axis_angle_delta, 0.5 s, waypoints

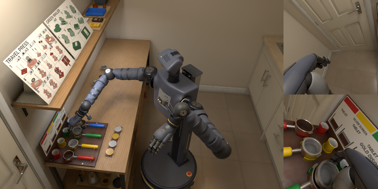R 674 -338 70, 6 -2 -100, 100 0 6, 58, tips 16 7 124, 24 81 125, 6 79 125, -10 43 56, -22 41 51. L 420 351 485, 0 0 -100, -100 0 0, 96, tips 15 12 123, 21 -106 124, 4 -106 125, -13 -107 122, -28 -104 102. Base. Camera 879 898 1440, -41 -63 -66, -84 55 -1

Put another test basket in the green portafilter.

right position: 0.0 0.0 -1.0; gripper: 4.3; thumb: 0.0 0.7 0.0; index: 0.0 -0.4 0.0; middle: 0.0 -0.3 0.0; ring: 0.0 0.0 0.0; little: 0.0 0.0 0.0
left position: 0.0 0.0 0.0
base: 0.0 0.0 0.0
